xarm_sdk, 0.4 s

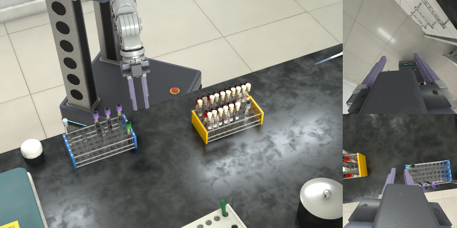R 406 -711 148, 25 -36 -90, -83 -55 -1, 24. L 793 170 124, 0 0 -100, 0 -100 0, 80. Camera 930 -1725 1284, -27 64 -72, 93 36 -2
right.set_servo_cartesian([405.6, -710.7, 148.0, -179.6, -26.0, -56.7])
right.set_gripper_position(251)
left.set_servo_cartesian([792.9, 169.7, 124.1, -180.0, 0.1, 0.0])
left.set_gripper_position(850)

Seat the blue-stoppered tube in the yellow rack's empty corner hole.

right.set_servo_cartesian([316.0, -759.5, 148.0, -179.9, -26.2, -61.4])
left.set_servo_cartesian([792.8, 169.7, 124.1, -180.0, 0.0, 0.0])
